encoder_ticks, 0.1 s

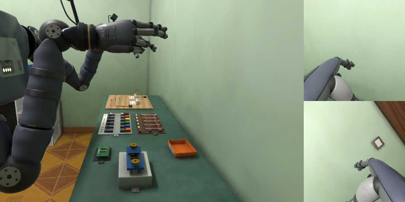R joints 31 5 -20 139 -4 -76 91, 531 -73 479, 67 73 -13, 74 -64 20, 96, tips 15 -12 123, 23 106 124, 6 106 125, -10 40 66, -21 39 60. L joints 29 45 9 130 34 -87 72, 542 343 434, 66 -38 -65, -68 -66 -31, 96, tips 15 12 123, 23 -106 124, 6 -106 125, -10 -40 67, -21 -39 60. Torso joints 753. Base. Camera 519 -660 446, 6 97 -24, 100 -5 4
2397,2104,1822,3624,2006,1181,3085,96,15,-12,123,23,106,124,6,106,125,-10,40,66,-21,39,60,2375,2556,2153,3532,2433,1061,2863,96,15,12,123,23,-106,124,6,-106,125,-10,-40,67,-21,-39,60,753,0,0,2048

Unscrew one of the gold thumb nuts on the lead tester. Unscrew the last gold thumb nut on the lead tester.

2395,2104,1822,3625,2006,1183,3085,96,15,-12,123,23,106,124,6,106,125,-10,41,66,-21,39,60,2402,2547,2074,3481,2512,1069,2686,96,15,12,123,23,-106,124,6,-106,125,-10,-40,66,-21,-39,60,754,0,0,2048
